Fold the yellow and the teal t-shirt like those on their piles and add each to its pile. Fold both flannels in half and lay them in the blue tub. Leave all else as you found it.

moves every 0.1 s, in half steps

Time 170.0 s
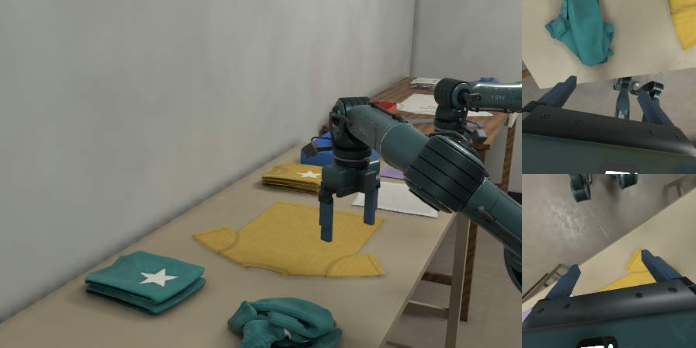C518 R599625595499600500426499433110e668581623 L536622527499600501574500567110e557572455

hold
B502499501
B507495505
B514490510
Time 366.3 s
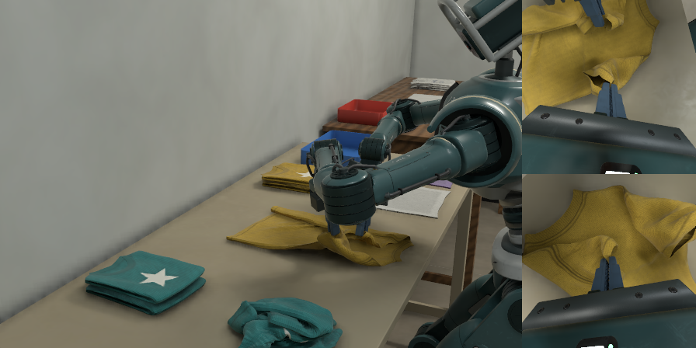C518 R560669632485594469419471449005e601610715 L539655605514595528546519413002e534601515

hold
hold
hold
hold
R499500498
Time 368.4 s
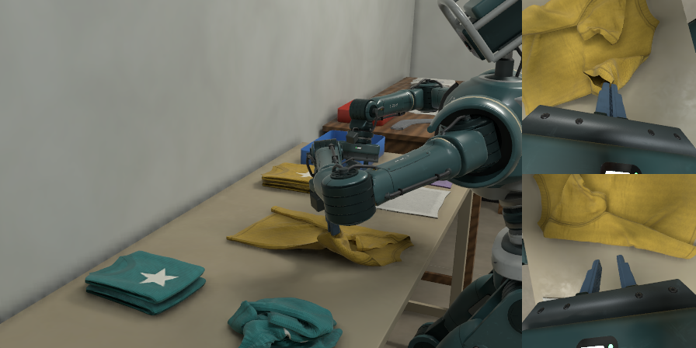C518 R560651670489597477403494523029e624598730 L539655605514595528546519413002e534601515

R508496567496534493500
R509498563497532492500
R507498557497528492500
R505498551497526492500
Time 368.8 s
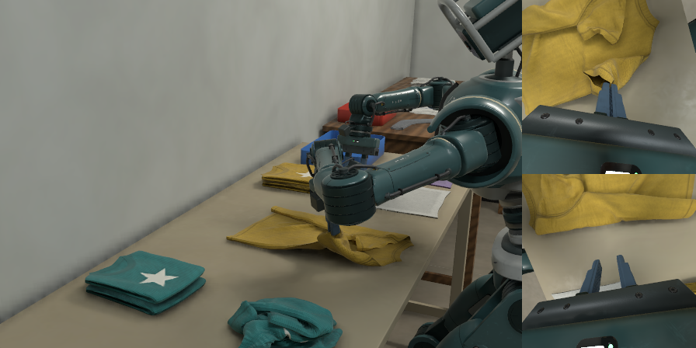C518 R561651684488596476411501546029e633597733 L539655605514595528546519413002e534601515

R504500547498522494500
R503500539499518496500
R501500523499512498500
hold
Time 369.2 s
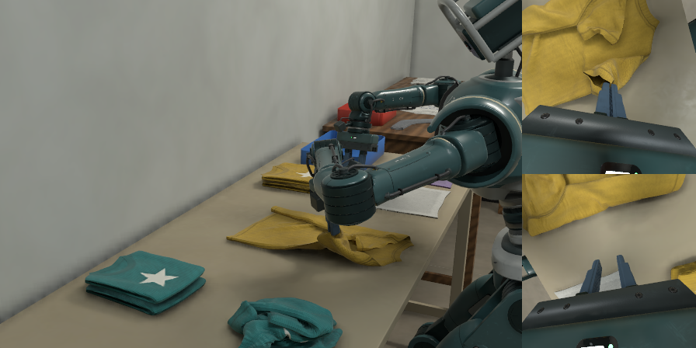C518 R562651692488597477418504558029e638596734 L539655605514595528546519413002e534601515

hold
R498500505499504498500e498492501 L502494506501500502500
R496500512497512497500 L506490513499502503500
R493500517496518495500 L508486518499504503500
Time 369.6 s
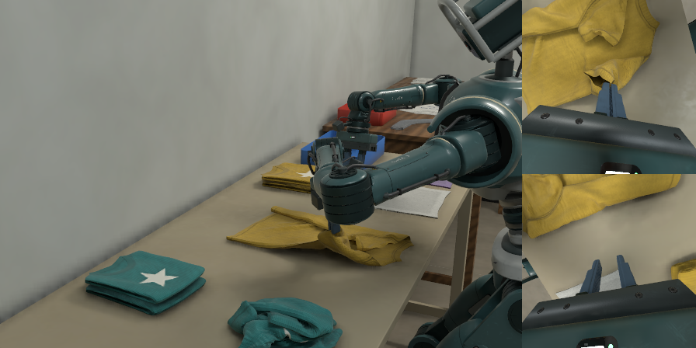C518 R562651693488596476421505561029e637595734 L540654606513595527545519413002e533601516

R493500522496520495500 L510486522499504503500
R491500522494522496500 L512486523497504503500
R489500525494524494500 L514488527497504503500
R488500525494528494500 L515490531497504503500
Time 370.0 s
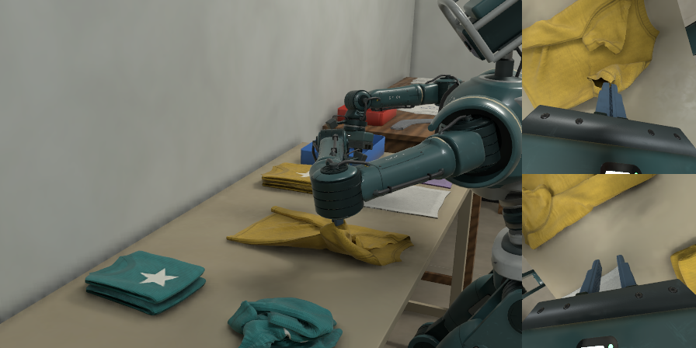C518 R560651698488596474432511573029e638596734 L542651611511596525542518411002e530601523

R485500524494530494500 L515492533497504503500
R483500523494530494500 L517494537497506503500
R480502522491530492500 L518498540497508503500
R480504522490532491500 L521504543498510505500
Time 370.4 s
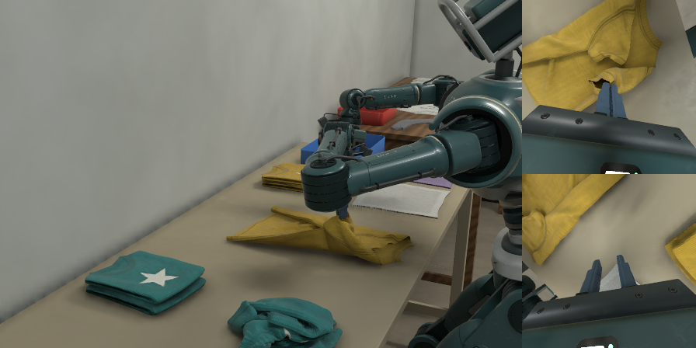C518 R556651703487595472451519585029e637596734 L546650619510597522538517409002e526602534

R478504522490534491500 L523510547496512506500
R477506520491534492500 L523514549496514506500
R477508519491532492500 L523518549498514505500
R478508516491532492500 L523520547498514505500
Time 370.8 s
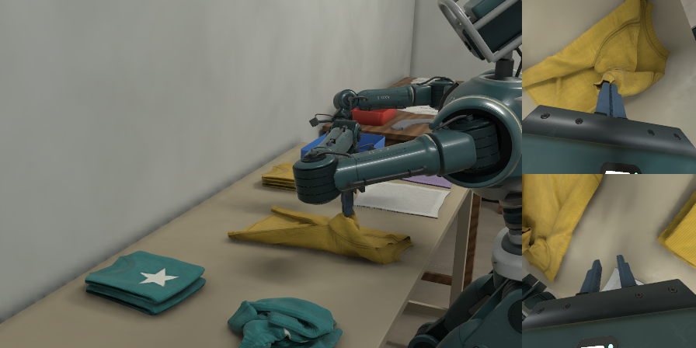C518 R552652708486594468475528593029e634597733 L551653630508598518528515405002e523604548

R479508513491532492500 L521522543498514505500
R480508511491530492500 L520524540497514503500e502504554
R482508508490528491500 L517524538499512503500
R486506507490526491500 L515526533499510503500
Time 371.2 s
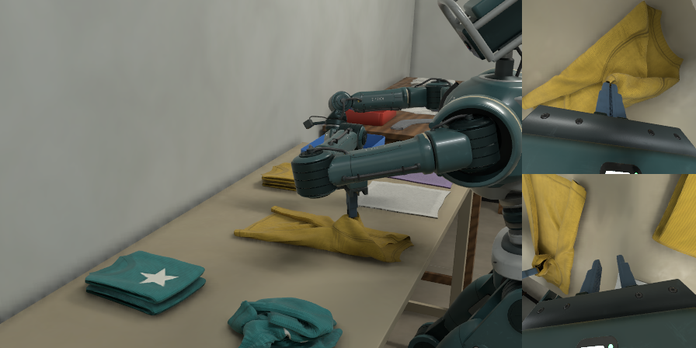C518 R547654710484592465498535594029e631598732 L555658639507599515518514403002e524605560

R487506506493524492500 L516530528499510503500
R489506506494522494500 L514528527499510503500
R491506503494520494500 L510526524499510503500
R492506503494518496500 L508524518501508502500
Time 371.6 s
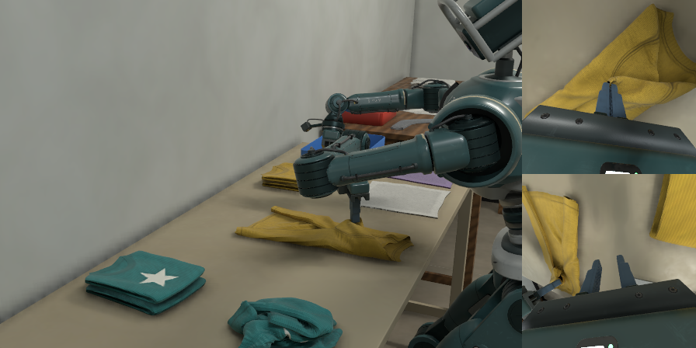C518 R545655712483591463516540590029e629599732 L558664644506599513511512401002e525608568

R494504502497514497500 L509520514501506502500
R497502503497508497500 L505510509
R498500501
R500500500500500500500
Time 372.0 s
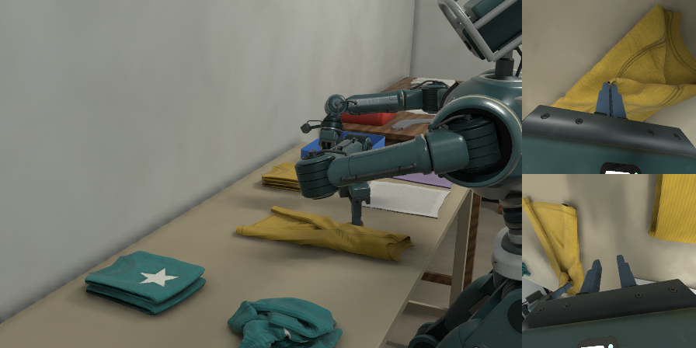C518 R544656712482591461523542588029e628600732 L559667646506599513508512401002e526609570

L499500498
hold
hold
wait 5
L500500500500500500526
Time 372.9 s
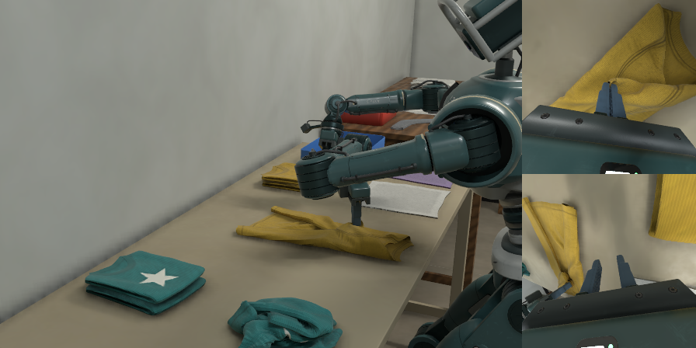C518 R544656712482591462523542588029e628600732 L559667646506599513508513401002e526609570

hold
hold
hold
hold
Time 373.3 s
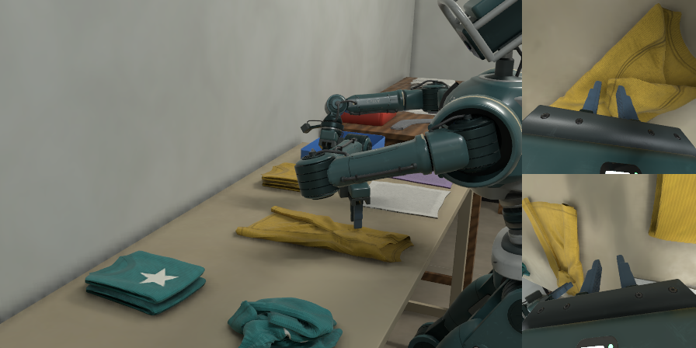C518 R544656712482591462523542588029e628600732 L559667646506599513508513401028e526609570

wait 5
L503504508
L505512521
L508512529
L507500527
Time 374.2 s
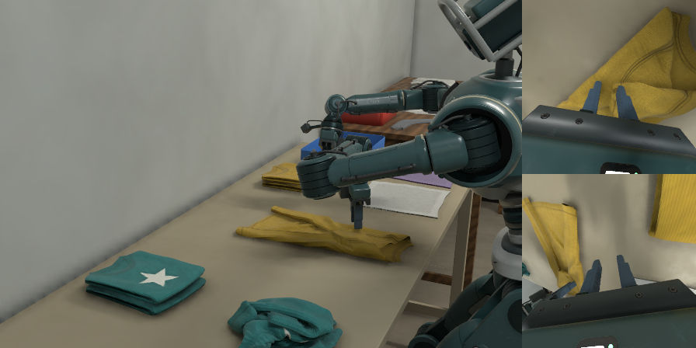C518 R544656712482591462523542588029e628600732 L559669650506599513508512401028e527610574

L503484520499496498500
L498468513
L498468507500496500500
hold
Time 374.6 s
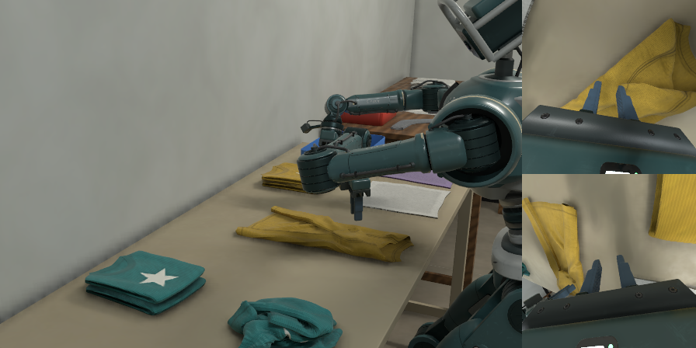C518 R544656712482591462523542588029e628600732 L560664653506599513511512401028e528608577

hold
L500500500
hold
R495498498500502500500 L496494495500496500500
R487498492503504501500 L489484487499488498500
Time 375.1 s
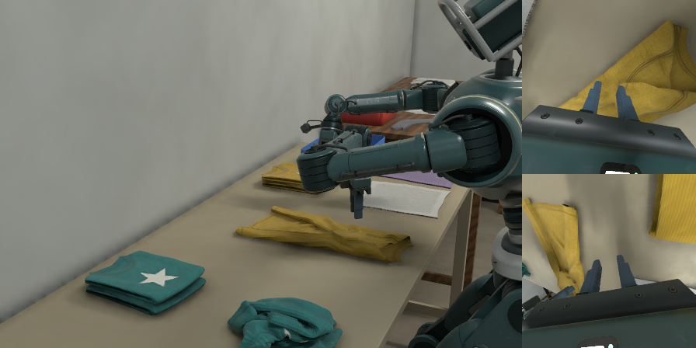C518 R544656712482591462524542588029e628600732 L559662652506599513513512402028e527608576

R479496488503506501503 L485476480499482496500
R476496485503506501500 L481474477499480496500
R476498485503508501500 L481474475499478496500
R476498485503508501500 L481472475501476496500
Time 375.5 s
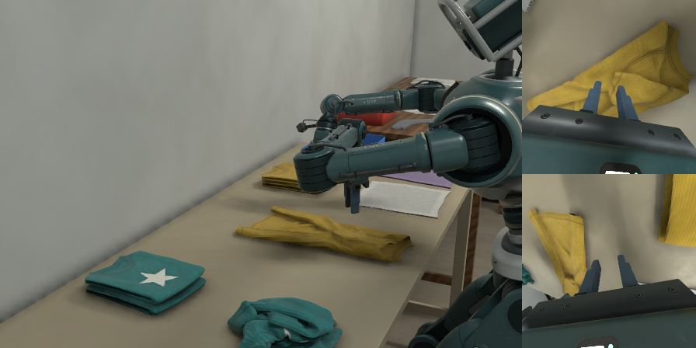C518 R538655709479591465528540587032e625599731 L555657647507599513529511405028e525606571

R475498483503508501500 L481472475501476496500
R475498483504510501500 L478474474499476496500
R475498483504510501500 L476478474499474496500
R474498479503508501500e478492493 L474480473501472496500
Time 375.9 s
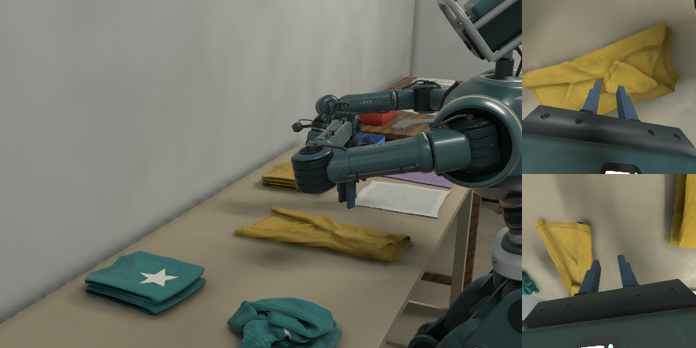C518 R533655705476592469534538586032e621599729 L551651642507599515547510412028e524604563

R474498479503508501500 L474484473500472494503
R475498477503506501500 L474488473498472494500
R475500477504504501500 L471492472498472494500
R474500475505502502500 L469494471500472494500
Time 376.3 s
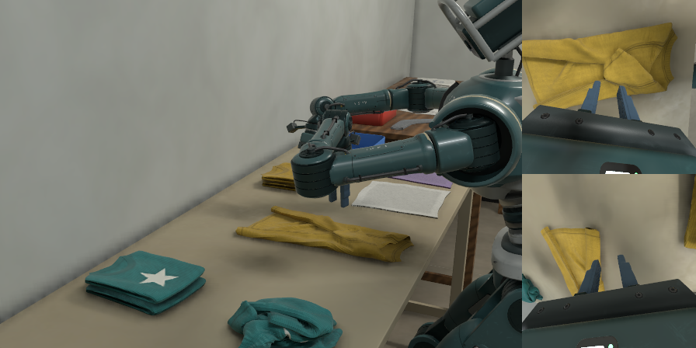C518 R527654700474593472537536586032e616598727 L545649635508598516565507424031e523603555

R474500473505500502503 L466494469500472494500e500492456
R474502473505500502500 L467494471497470492500
R474502473503500503500 L464496470497470492500
R474502473503502503500 L462496471500470494500
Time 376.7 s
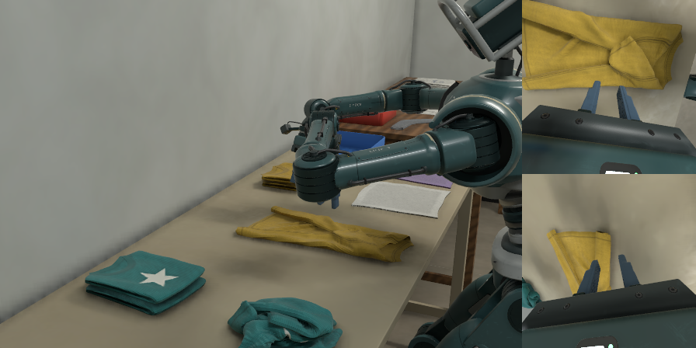C518 R522655694472593475536534587035e610598724 L537648629510598518580503441031e523602546

R475500471505502502500 L461494471500468494500
R474500469505500502500 L458494470497468492500
R474502469505500502500 L458496470497468492503
R474502469505500502500 L461498471499468492500
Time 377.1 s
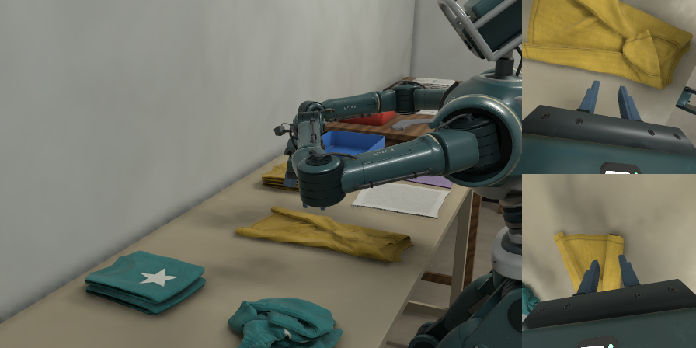C518 R516655687471593479536531588035e604598720 L528646622510598519592498462034e525601538

R474500469505500502503 L461498473499468492500
R474502469505500502500 L460498476499468492500
R476502468506502504500 L460498476498468494500
R479502469506502504500 L461498478498468494500
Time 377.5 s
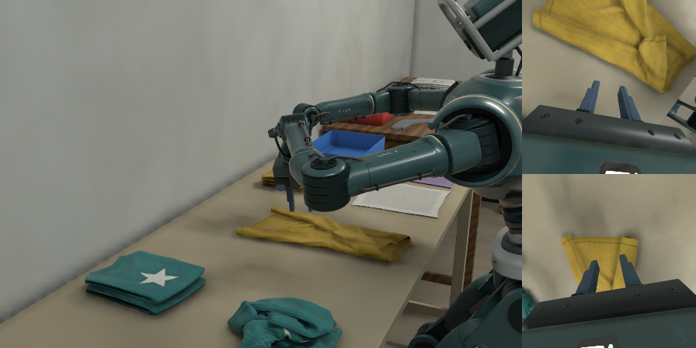C518 R511655680468593483536529589038e599598716 L520646617511597521599492485034e526601532

R479502469505500502500 L463498479499468492500
R477502470505500502500 L464498481499468492500
R479502469 L467500484499468492500
R481502470503502503500 L470500485499468492500
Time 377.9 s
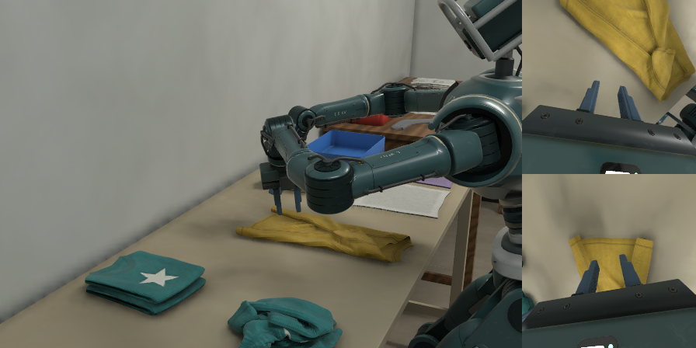C518 R506656674467593486536526590038e593597711 L512646613512596524599486509034e527601529

R483504470505502502500 L472500486501470491500e504494486
R481504470 L472502486502470489500
R482506472504500501500 L473502488502468489500
R484506472505500502500 L473504488501468489500
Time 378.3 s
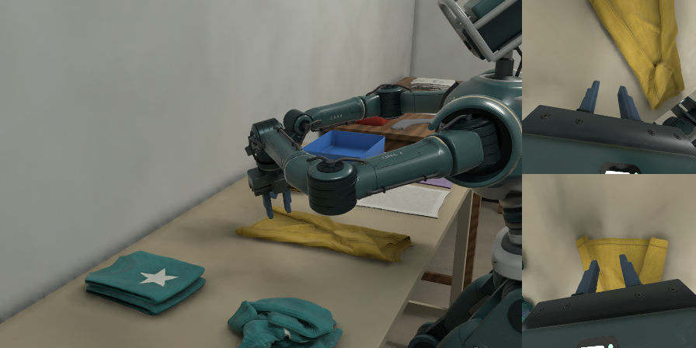C518 R502657667466593489536524590038e589598706 L506646610513595528592478531034e528601526

R484506472505502502500 L473502490501472491503
R483506474 L475504489501472491500
R485508474503500501500 L475504489503470490500
R485510475505500502500 L476506491503472490500
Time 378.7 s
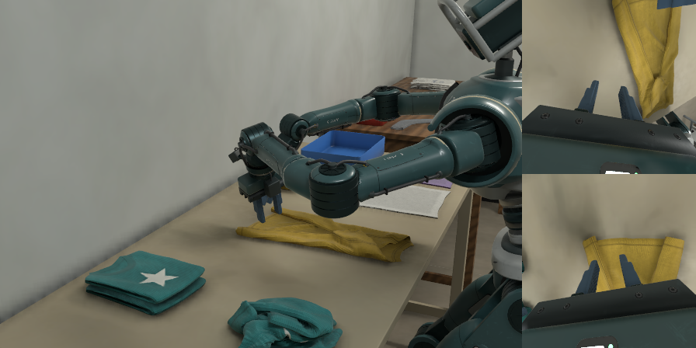C518 R499658662465593492536522591038e585598700 L501647608513594533582471550037e529601524

R485508475 L477506493501474491500
R485508475503502501500 L479506495501474491500
R486508477504502501500 L479506495501474491500
R488508477505500502500 L479506495501474491500
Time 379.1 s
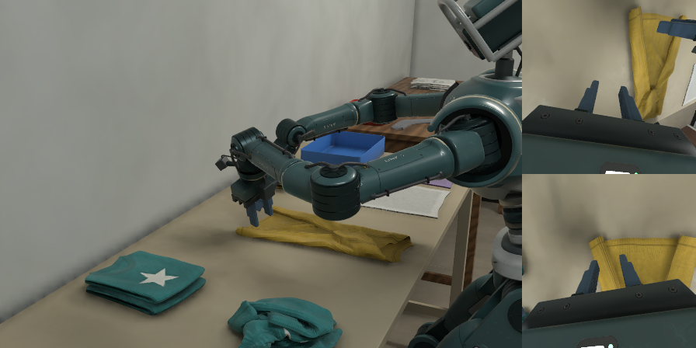C518 R496660657464593495537519591038e582599694 L496648606513592536568465564037e530602524

R488508477503500503503 L481506494501476491500
R489508480503500501500 L482506496501476491500
R490508482504502501500 L482506498502478493500
R489508480 L485506499502480493500
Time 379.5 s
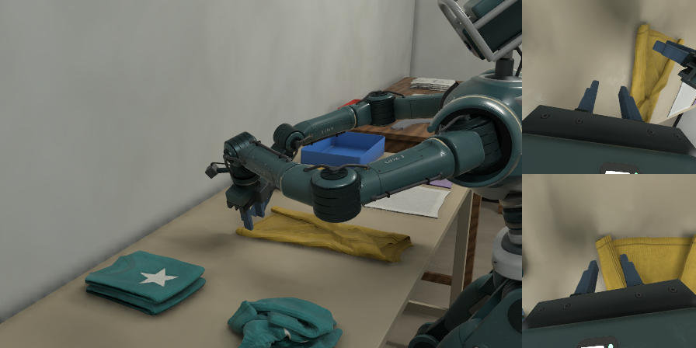C518 R493662652463593498537517591041e579599689 L492649605512591539554461574037e530603523

R490508482503500501500 L487506498500480494500
R492506484503500501500 L487506500500480494500
R494504487 L489506499501484496500e499494498
hold
